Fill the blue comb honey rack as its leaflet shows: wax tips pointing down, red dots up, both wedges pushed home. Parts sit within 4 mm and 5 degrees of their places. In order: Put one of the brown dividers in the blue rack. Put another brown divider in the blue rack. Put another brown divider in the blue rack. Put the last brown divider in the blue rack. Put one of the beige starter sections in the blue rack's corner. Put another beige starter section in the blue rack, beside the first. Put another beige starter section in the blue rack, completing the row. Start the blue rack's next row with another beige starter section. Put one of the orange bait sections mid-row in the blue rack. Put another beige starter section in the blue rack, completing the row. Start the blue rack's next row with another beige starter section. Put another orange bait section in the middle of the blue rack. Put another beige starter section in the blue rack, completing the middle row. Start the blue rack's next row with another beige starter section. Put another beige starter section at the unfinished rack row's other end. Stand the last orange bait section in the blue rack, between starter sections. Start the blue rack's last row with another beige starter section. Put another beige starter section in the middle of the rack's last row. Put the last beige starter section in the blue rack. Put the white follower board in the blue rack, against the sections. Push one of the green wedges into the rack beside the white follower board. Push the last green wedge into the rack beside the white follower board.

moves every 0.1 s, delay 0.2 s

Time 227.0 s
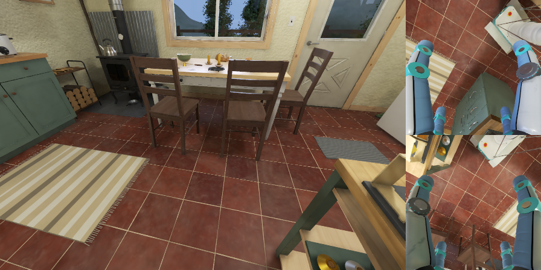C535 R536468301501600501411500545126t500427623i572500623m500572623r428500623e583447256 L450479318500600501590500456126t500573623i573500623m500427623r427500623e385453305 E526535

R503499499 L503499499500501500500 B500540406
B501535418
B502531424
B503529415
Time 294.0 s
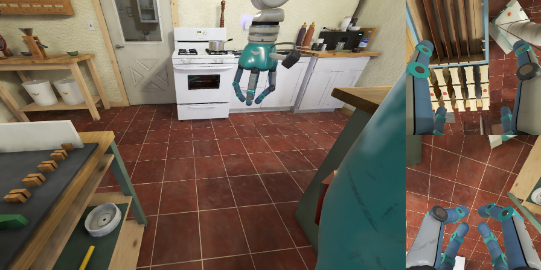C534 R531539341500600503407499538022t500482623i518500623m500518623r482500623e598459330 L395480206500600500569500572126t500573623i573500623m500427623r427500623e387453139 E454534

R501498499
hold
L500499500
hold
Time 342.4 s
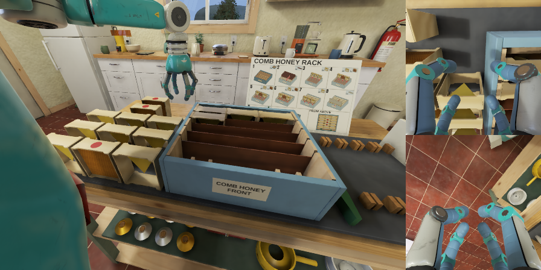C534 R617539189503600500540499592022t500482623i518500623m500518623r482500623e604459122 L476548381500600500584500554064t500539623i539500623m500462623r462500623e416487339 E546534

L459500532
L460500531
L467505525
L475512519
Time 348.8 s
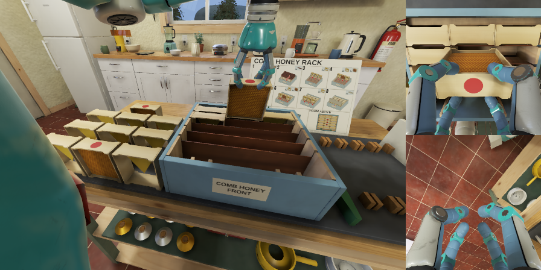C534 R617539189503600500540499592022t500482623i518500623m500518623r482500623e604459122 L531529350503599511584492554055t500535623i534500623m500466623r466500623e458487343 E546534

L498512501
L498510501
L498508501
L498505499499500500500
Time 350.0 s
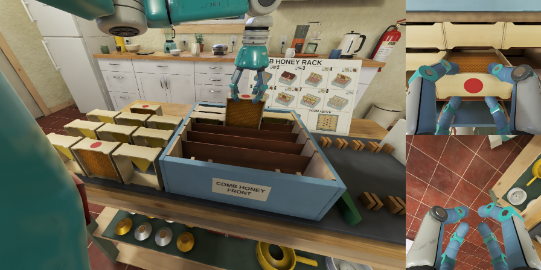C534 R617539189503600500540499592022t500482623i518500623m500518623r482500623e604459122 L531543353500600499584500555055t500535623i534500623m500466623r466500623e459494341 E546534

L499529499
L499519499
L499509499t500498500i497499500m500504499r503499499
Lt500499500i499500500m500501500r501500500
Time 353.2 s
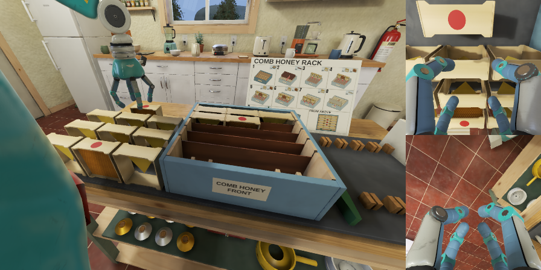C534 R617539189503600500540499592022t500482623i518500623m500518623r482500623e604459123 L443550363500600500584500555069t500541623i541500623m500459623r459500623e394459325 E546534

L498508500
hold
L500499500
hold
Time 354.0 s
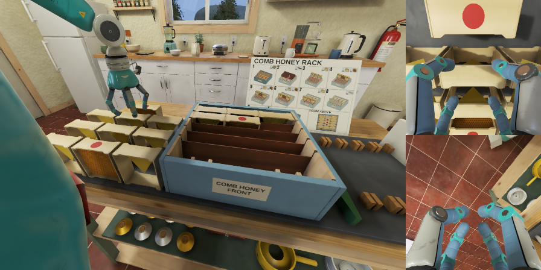C534 R617539189503600500540499592022t500482623i518500623m500518623r482500623e604459122 L440555363500600500583500555069t500541623i541500623m500459623r459500623e393462326 E546534

L500511500500501500500
L500509500
L500506500
hold
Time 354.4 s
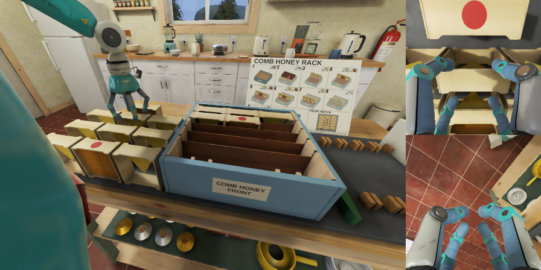C534 R617539189503600500540499592022t500482623i518500623m500518623r482500623e604459122 L440560363500600500584500554069t500541623i541500623m500459623r459500623e393465327 E546534

hold
Lt500496500i496500500m500504500r504500500
Lt500491500i492500500m500507500r508500500
Lt500497500i496500500m500504500r504500500
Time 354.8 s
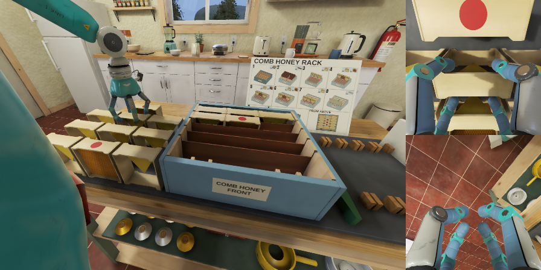C534 R617539189503600500540499592022t500482623i518500623m500518623r482500623e604459123 L440561363500600500584500554068t500541623i541500623m500460623r459500623e393466327 E546534

Lt500497500i497500500m500503500r502500500
Lt500495500i495500500m500505500r505500500
hold
Lt500498500i495500500m500505500
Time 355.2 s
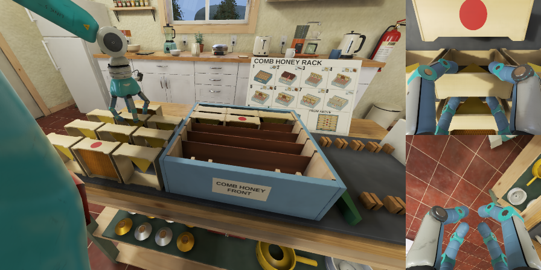C534 R617539189503600500540499592022t500482623i518500623m500518623r482500623e604459123 L440561363500600500584500554056t500534624i535500623m500465623r465500623e393466327 E546534

Lt500497499i496500499m500504499r503500499
L499498500i497500499
L499491500m500503499
L500481499
L500467499
L500455500
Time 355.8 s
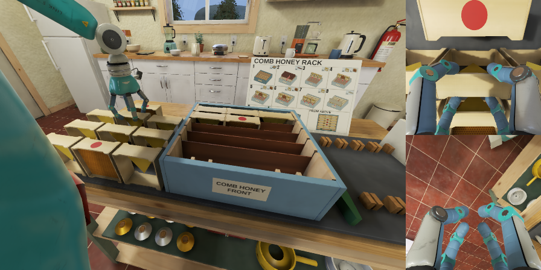C534 R617539189503600500540499592022t500482623i518500623m500518623r482500623e604459122 L440557363500600500584500554055t500534624i534500623m500466623r465500623e393463326 E546534

L500449500
L503448500
L513453498
L525460496
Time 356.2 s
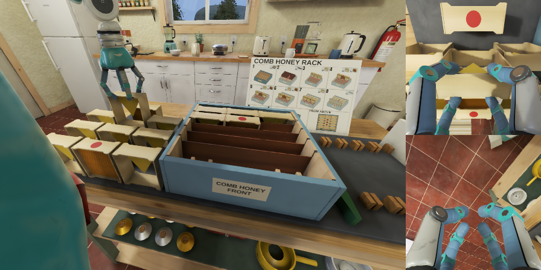C534 R617539189503600500540499592022t500482623i518500623m500518623r482500623e604459123 L441536363500600500584500554055t500534624i534500623m500466623r465500623e394447321 E546534

L538474494501500499500
L547488493
L550495493501499499500
L551498493502499499500
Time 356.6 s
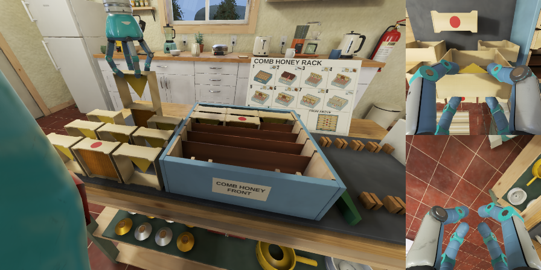C534 R617539189503600500540499592022t500482623i518500623m500518623r482500623e604459123 L456525360501600501584499554055t500534624i534500623m500466623r465500623e395454325 E546534

L552499492502500499500
L552499491501500499500
L551499491502500498500
L551499491
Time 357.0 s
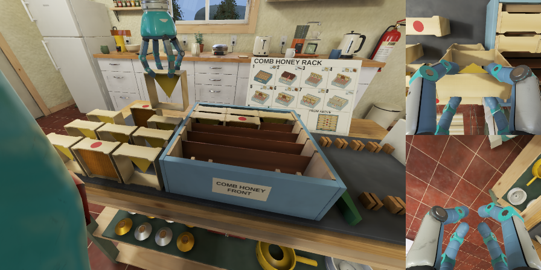C534 R617539189503600500540499592022t500482623i518500623m500518623r482500623e604459122 L479524357502600503583496555055t500534623i534500623m500466623r465500623e408475337 E546534

L551499491501500499500
L551499491502500499500
L550499491
L550498492502500498500
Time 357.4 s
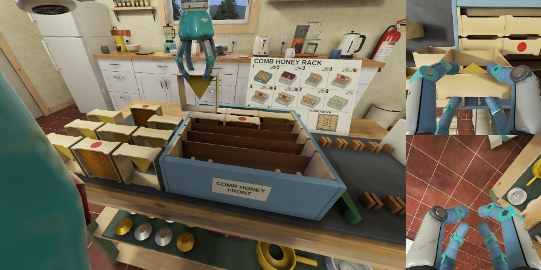C534 R617539189503600500540499592022t500482623i518500623m500518623r482500623e604459122 L502524353504600506583494555055t500534624i534500623m500466623r465500623e429484343 E546534

L550498492
L550499491501500499500
L551499491502500499500
L551498491502500498500
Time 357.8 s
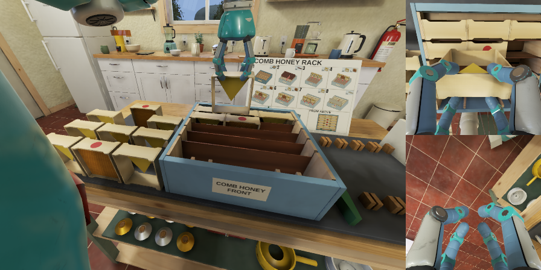C534 R617539189503600500540499592022t500482623i518500623m500518623r482500623e604459122 L525524350505600507583492555055t500534624i534500623m500466623r465500623e452487344 E546534

L550498491502500498500
L547499492
L539500493501500498500
L529502495
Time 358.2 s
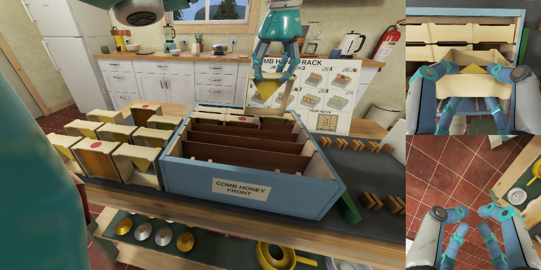C534 R617539189503600500540499592022t500482623i518500623m500518623r482500623e604459122 L547524346507599509583489555055t500534624i534500623m500466623r465500623e473486339 E546534

L516507497501500499500
L507510498
L502506498
L500501499
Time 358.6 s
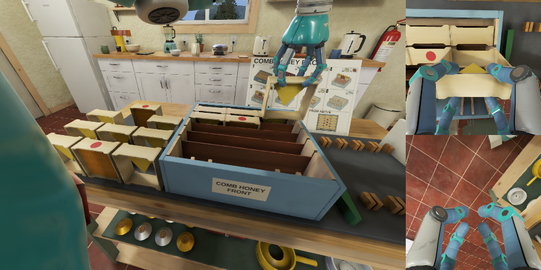C534 R617539189503600500540499592022t500482623i518500623m500518623r482500623e604459122 L556528345508599510583488555055t500534624i534500623m500466623r465500623e481487336 E546534

hold
hold
L500498500
hold
L500502499
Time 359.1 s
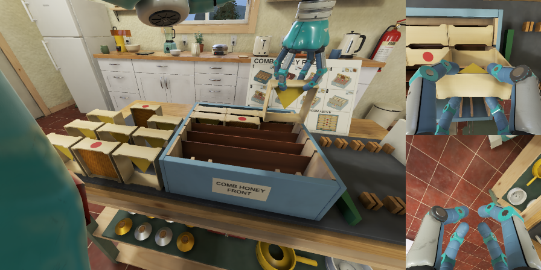C534 R617539189503600500540499592022t500482623i518500623m500518623r482500623e604459122 L556528345508599510583487555055t500534624i534500623m500466623r465500623e481487335 E546534

L500506499
L499507499
L498505500
L497502500500500501500
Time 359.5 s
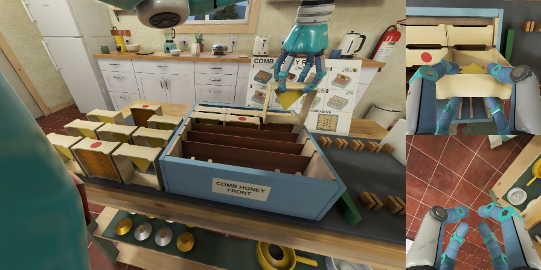C534 R617539189503600500540499592022t500482623i518500623m500518623r482500623e604459122 L557531345508599510583487555055t500534624i534500623m500466623r465500623e481488335 E546534

L496500500
L499502501501500503500
L502505501501500504500
L504508500501500503500
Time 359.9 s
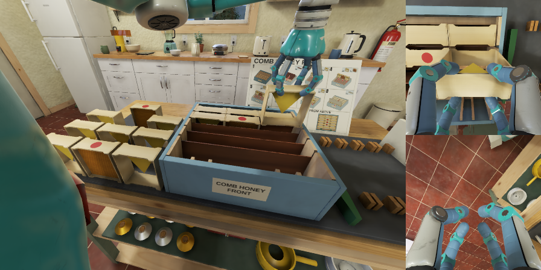C534 R617539189503600500540499592022t500482623i518500623m500518623r482500623e604459122 L556532345506599511583489555055t500534624i534500623m500466623r465500623e481489335 E546534

L503511499501500502500
L501507498499500501500
L500503498497500501500
L500502502495500501500
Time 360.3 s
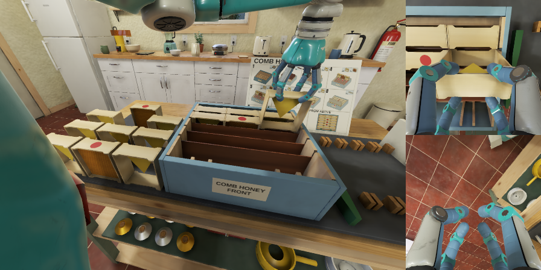C534 R617539189503600500540499592022t500482623i518500623m500518623r482500623e604459122 L557537345502599511583492555055t500534624i534500623m500466623r465500623e484490333 E546534

L501503506493500501500
L501507507494500501500
L501513505496500501500
L500523502
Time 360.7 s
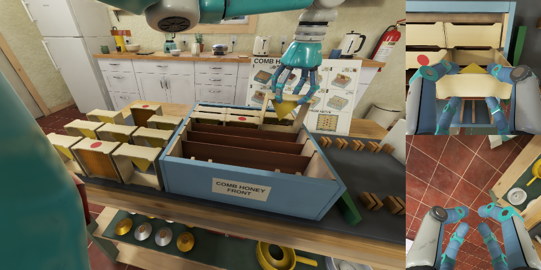C534 R617539189503600500540499592022t500482623i518500623m500518623r482500623e604459122 L558539347500600502583499555055t500534623i534500623m500466623r465500623e487490331 E546534

L499532500499500500500
L499534500
L500529500
L499519499
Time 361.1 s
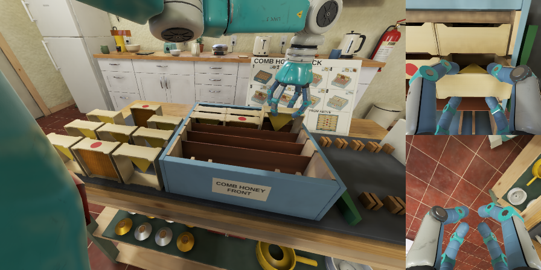C534 R617539189503600500540499592022t500482623i518500623m500518623r482500623e604459122 L558552348500600500583500556055t500534623i534500623m500466623r465500623e488495328 E546534

L499508499t500499499i498499499m499503499r502499499
L500502499t500499500i499500500m500501500r501500500
Lt500501500i501500500m500499500r499500500
Lt500502500i502500500m500497500r498500500
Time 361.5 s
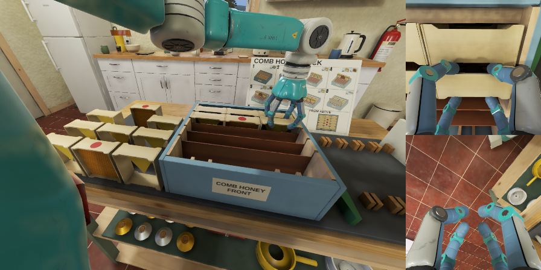C534 R617539189503600500540499592022t500482623i518500623m500518623r482500623e604459122 L558558348500600500583500555055t500534623i535500623m500466623r465500623e489498327 E546534

L499498499t500503500i503500500m500497500r497500500
Lt500502500
Lm500499500r499500500
hold
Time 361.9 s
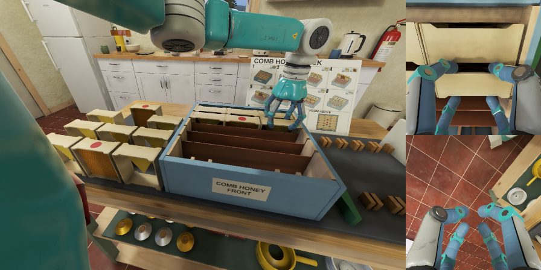C534 R617539189503600500540499592022t500482623i518500623m500518623r482500623e604459122 L558558348500600500583500555061t500537623i537500623m500463623r463500623e489498327 E546534

Lr501500500
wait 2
L499491500t500505500i504500500m500496500r496500500
L498483500t500504500
L488475501i503500500
L476472502
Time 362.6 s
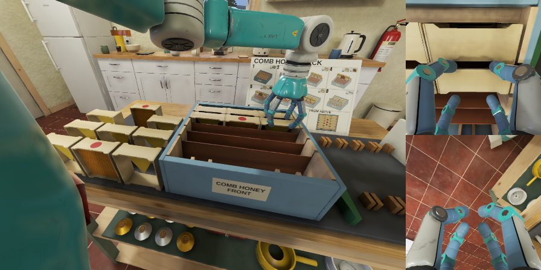C534 R617539189503600500540499592022t500482623i518500623m500518623r482500623e604459122 L557555348500600500583500555066t500540623i540500623m500461623r461500623e488496328 E546534

L462481503
L453493504e452508519
L450499505
L450500505
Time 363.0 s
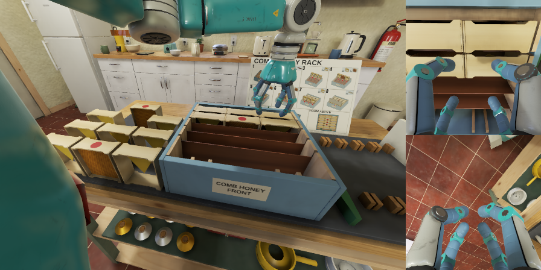C534 R617539189503600500540499592022t500482623i518500623m500518623r482500623e604459122 L542548349500600500583500555068t500541623i541500623m500459623r459500623e471496337 E546534

L450499504
L450499504
L450499504
L450499505
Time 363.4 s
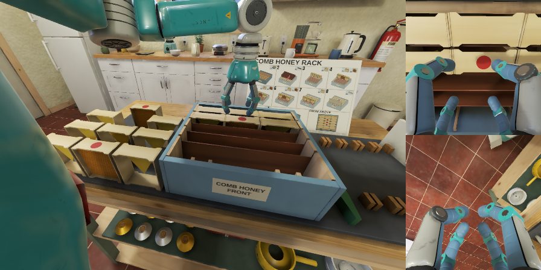C534 R617539189503600500540499592022t500482623i518500623m500518623r482500623e604459123 L520548352500600501583500555068t500541623i541500623m500459623r459500623e448497342 E546534

L449500505499501500500
L450499504
L450499504
L450499505
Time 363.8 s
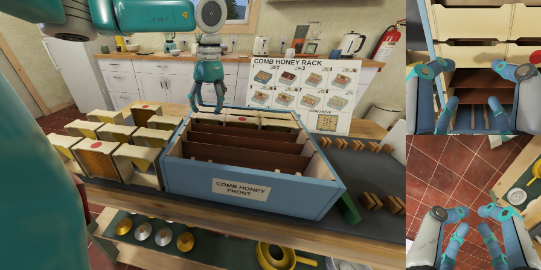C534 R617539189503600500540499592022t500482623i518500623m500518623r482500623e604459122 L498548354500600500584500555068t500541623i541500623m500459623r459500623e427493341 E546534

L451499505
L453501504
L461507503
L472513503
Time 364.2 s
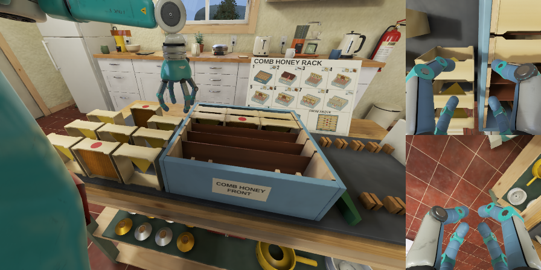C534 R617539189503600500540499592022t500482623i518500623m500518623r482500623e604459123 L476549356500600500584500554068t500541623i541500623m500459623r459500623e408483336 E546534

L485516502
L494515501
L498508500
L500501499
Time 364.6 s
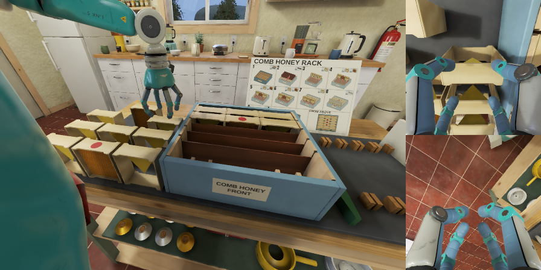C534 R617539189503600500540499592022t500482623i518500623m500518623r482500623e604459122 L469555357500600500584500554068t500541623i541500623m500459623r459500623e403482334 E546534

L500499499
hold
hold
L500501499
L500504499
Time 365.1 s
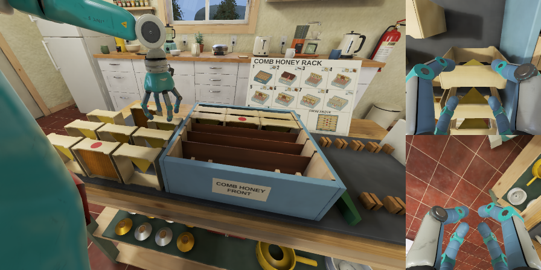C534 R617539189503600500540499592022t500482623i518500623m500518623r482500623e604459123 L469556357500600500584500554068t500541623i541500623m500459623r459500623e403483334 E546534

L499508500500499500500
L499510500
L499509500
L499506499
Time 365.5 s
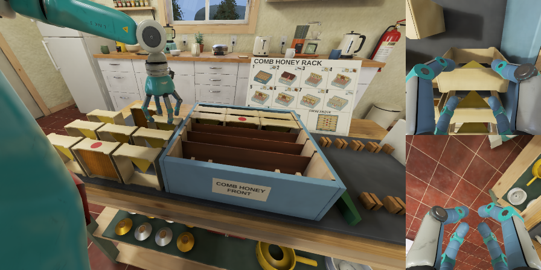C534 R617539189503600500540499592022t500482623i518500623m500518623r482500623e604459122 L469559357500600500583500555068t500541623i541500623m500459623r459500623e403485334 E546534

hold
L500499500
Lt500495500i496500500m500504500r504500500
Li490500500m500511500r510500500
Lt500495500i495500500m500510500r510500500
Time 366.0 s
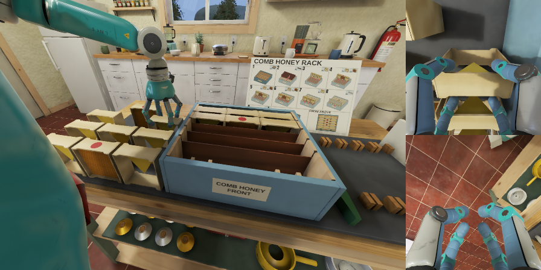C534 R617539189503600500540499592022t500482623i518500623m500518623r482500623e604459123 L468561357500600500583500555068t500540623i540500623m500459623r459500623e404486334 E546534

Lt500494500i495500500m500505500r505500500
Lt500497500i500500499m500500499r501500500
Lt500497499i495500499m500504499r503500499
L500498499m500505499
L500491499
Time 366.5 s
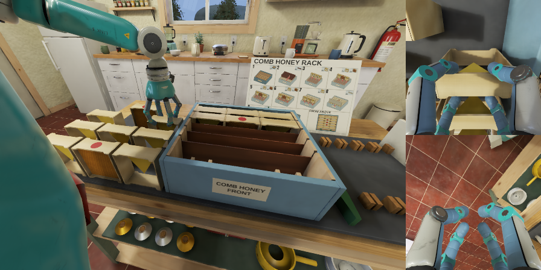C534 R617539189503600500540499592022t500482623i518500623m500518623r482500623e604459123 L468561357500600500583500555056t500535624i535500623m500465623r466500623e404486334 E546534

L499481500
L499467500
L499456500
L500450500
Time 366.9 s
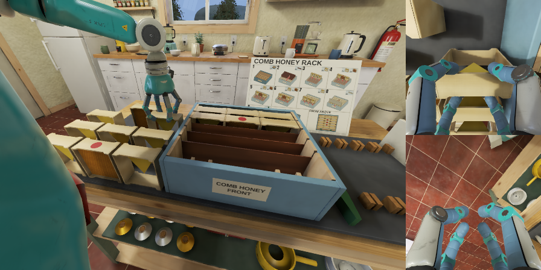C534 R617539189503600500540499592022t500482623i518500623m500518623r482500623e604459122 L468553357500600500583500555056t500535623i535500623m500466623r466500623e403481334 E546534

L502448500
L510452496501500500500
L520459491502500500500
L533474486503500499500
